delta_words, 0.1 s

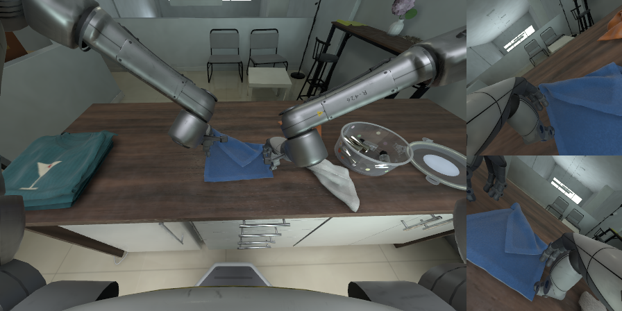R 138 466 378, -4 100 7, -12 -8 99, 42, tips 14 22 134, 25 80 136, 6 80 135, -11 80 131. L -95 443 426, 3 100 9, 5 8 -100, 42, tips 14 -22 134, 25 -80 135, 6 -80 135, -11 -80 131. Base. Head 0 49. Camera 1379, 0 75 66, 100 0 0

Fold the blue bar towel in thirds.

R down 8 away 1t500499500i500500500 L down 21 near 34 tipaway 0t500500500i500500500m500500500r500500500 B500500500 E500500
